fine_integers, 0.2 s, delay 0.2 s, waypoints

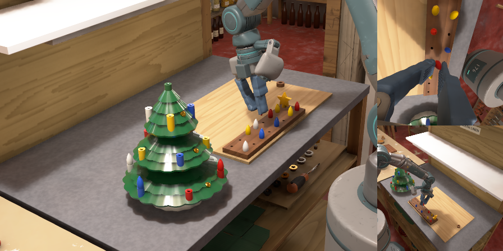R 475 -33 82, -25 -4 -97, -96 -8 25, 13. Camera -447 891 690, 72 -53 -45, -61 -79 -6
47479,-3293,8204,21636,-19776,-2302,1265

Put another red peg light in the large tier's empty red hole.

41785,4636,12296,24594,-15689,-1119,970
